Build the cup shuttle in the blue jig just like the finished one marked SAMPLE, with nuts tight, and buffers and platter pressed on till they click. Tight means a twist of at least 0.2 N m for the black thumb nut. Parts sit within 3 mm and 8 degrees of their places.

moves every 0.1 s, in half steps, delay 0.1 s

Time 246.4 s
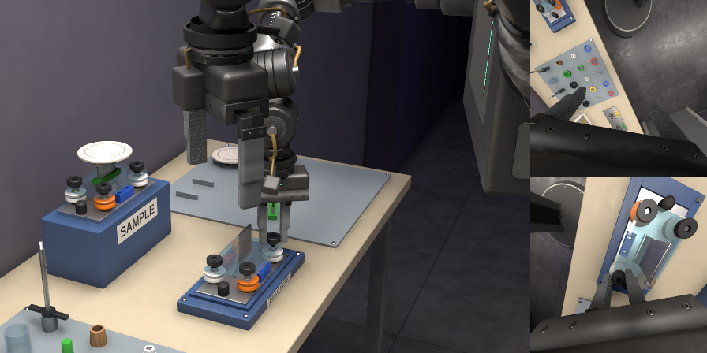C524 R507664557500600500400500506024e512566610 L491582438500600500549500413110e530501391

R498500501500628500500
R500500500500628500500
R500500500500628500500e504516505
R501500502500628500500e499492503
R501500502500630500500
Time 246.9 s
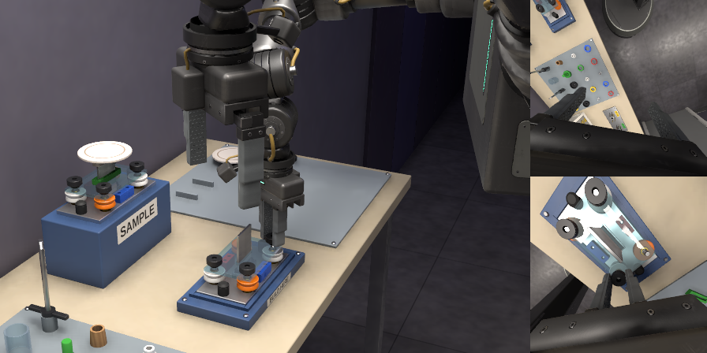C524 R507664557500600500451500587024e513570612 L491582438500600500548500413110e530501391

R501500502500628500500e502504505
R501500502500630500500e501500502
R503500501500630500500e498496496
R503500501500630500500
R503500501500628500500e499498498
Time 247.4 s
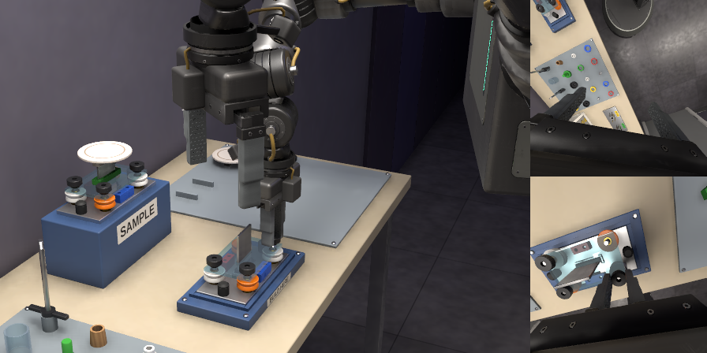C524 R507664558500600500558500582024e513569612 L491582438500600500549500413110e530501391

R503500501500628500500e498492501
R503500501500630500500
R504500500500628500500e500500500
R504500498499628498500e499496498
R504500498499626498500
